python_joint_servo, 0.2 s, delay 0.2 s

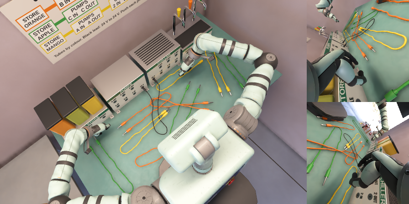R joints 43 86 -28 106 144 -83 -42, 445 -304 147, 12 1 -99, 1 100 1, 13, tips 15 22 91, 14 57 92, 5 37 62. L joints 81 77 -82 100 140 -55 -55, 502 223 84, 14 -1 -99, 0 100 -1, 13, tips 15 -21 90, 14 -57 92, 6 -36 62. Torso joints 213. Base. Camera 54 115 1104, 36 -17 -92, -64 -76 -10
right.servo_j([0.747, 1.499, -0.484, 1.858, 2.517, -1.446, -0.729])
right.gripper.move(0.013)
right.move_thumb(0.015, 0.022, 0.091)
right.move_index(0.014, 0.057, 0.092)
right.move_middle(0.005, 0.037, 0.062)
left.servo_j([1.418, 1.344, -1.423, 1.746, 2.447, -0.955, -0.955])
left.gripper.move(0.013)
left.move_thumb(0.015, -0.021, 0.090)
left.move_index(0.014, -0.057, 0.092)
left.move_middle(0.006, -0.036, 0.062)
torso.move(0.213)
base.move(0.000, 0.000, 0.000)

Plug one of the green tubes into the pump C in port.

right.servo_j([0.749, 1.498, -0.485, 1.857, 2.517, -1.447, -0.729])
right.move_thumb(0.014, 0.022, 0.091)
right.move_index(0.014, 0.058, 0.092)
left.servo_j([1.354, 1.456, -1.389, 1.682, 2.609, -1.112, -1.071])
left.move_thumb(0.014, -0.021, 0.090)
left.move_index(0.014, -0.058, 0.091)
left.move_middle(0.006, -0.037, 0.061)
